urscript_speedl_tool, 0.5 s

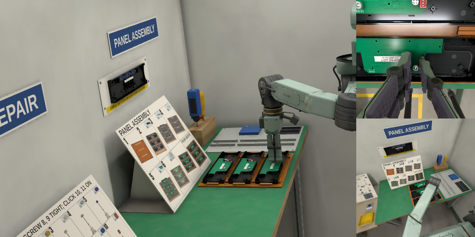R 254 655 1757, -3 100 0, 32 1 95, 13. Base. Camera 694, -3 27 96, 99 13 0

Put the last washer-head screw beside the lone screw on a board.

speedl(in_tool([0.001, 0.000, -0.038, 0.00, 0.00, 0.00]), a=5)
rq_move(233)
set_base([0.000, 0.000, 0.000])
